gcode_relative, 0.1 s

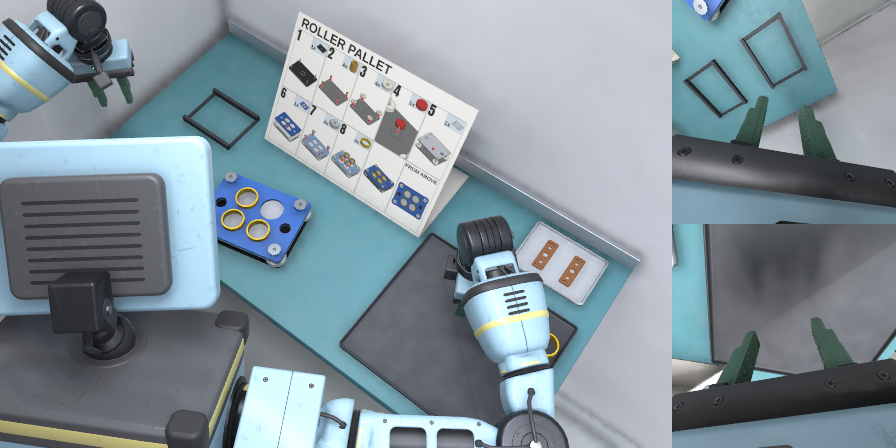R 387 -504 90, 1 1 -100, -100 7 -1, 60. L 627 180 251, 0 0 -100, -29 96 0, 36. Base. Camera -142 -366 1231, 49 9 -87, 14 -99 -2

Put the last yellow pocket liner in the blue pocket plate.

T1 G91 G1 X-5.6 Y-22.4 Z0.0 A-0.1 B-0.1 C-1.5 S59.5
